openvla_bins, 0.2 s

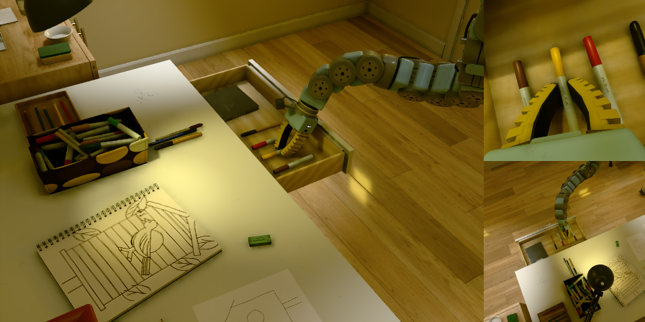R 117 -30 1457, -44 80 41, -44 -59 68, 12. Camera 947, -1 -75 -66

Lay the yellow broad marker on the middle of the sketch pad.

128 126 126 128 128 128 27
